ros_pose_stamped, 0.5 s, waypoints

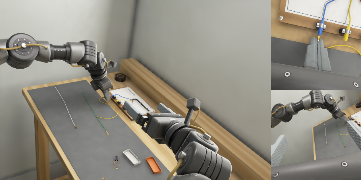R 599 -232 296, 17 98 -7, 95 -18 -27, 110. L 804 185 26, 38 -5 -92, -13 -99 0, 0. Camera 100 -673 738, 61 60 -51, 75 -65 14
right_pose: {position: {x: 0.5994, y: -0.2316, z: 0.2964}, orientation: {x: -0.618, y: -0.391, z: -0.457, w: 0.506}}
right_gripper: {position: 0.1100}
left_pose: {position: {x: 0.8038, y: 0.1851, z: 0.0264}, orientation: {x: 0.978, y: -0.062, z: 0.197, w: 0.013}}
left_gripper: {position: 0.0000}

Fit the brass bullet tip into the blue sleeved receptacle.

right_pose: {position: {x: 0.6019, y: -0.2334, z: 0.2948}, orientation: {x: -0.619, y: -0.390, z: -0.456, w: 0.507}}
left_pose: {position: {x: 0.7980, y: 0.1836, z: 0.0284}, orientation: {x: 0.976, y: -0.062, z: 0.207, w: 0.014}}
left_gripper: {position: 0.0003}
